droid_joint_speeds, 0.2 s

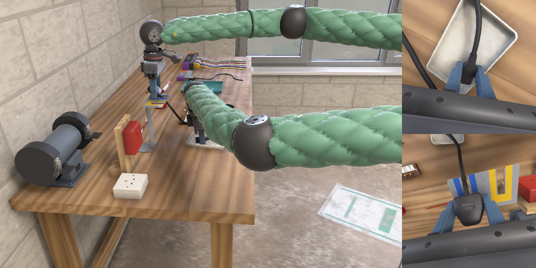R joints 93 21 -94 54 -88 87 -158, 1055 -169 219, 5 1 -100, -18 98 0, 49. L joints 79 5 -91 64 88 -72 80, 897 -204 30, -1 -24 -97, -37 90 -22, 24. Torso joints 712. Camera 539 866 647, 28 -84 -47, -95 -30 -4

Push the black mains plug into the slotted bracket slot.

[0.00, -0.01, 0.00, -0.02, -0.02, -0.04, -0.01, 0.65, -0.02, -0.05, 0.06, -0.18, 0.04, 0.00, -0.33, 1.00, 0.000]
